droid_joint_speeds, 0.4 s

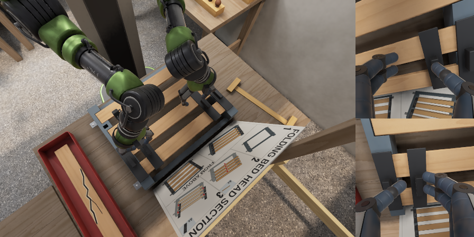R joints -26 15 75 -36 -96 -82, 526 -69 115, -2 6 -100, -27 96 6, 26, tips 0 -22 145, 12 21 147, -12 21 147. L joints -16 -1 95 -36 -98 -85, 452 175 113, 1 -7 -100, 12 99 -6, 53, tips 0 36 145, 12 -34 146, -12 -35 147. Torso joints 770. Base. Camera 707 -34 724, -32 18 -93, 42 91 4

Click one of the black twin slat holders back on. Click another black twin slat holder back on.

[-0.01, 0.11, -0.17, 0.02, 0.05, 0.05, 0.79, 0.000, 0.000, 0.000, 0.000, 0.000, 0.000, 0.000, 0.000, 0.000, 0.23, 0.16, -0.17, 0.09, -0.25, 0.37, 0.58, 0.000, 0.000, 0.000, 0.000, 0.000, 0.000, 0.000, 0.000, 0.000, 0.000, 0.000, 0.000, 0.000]
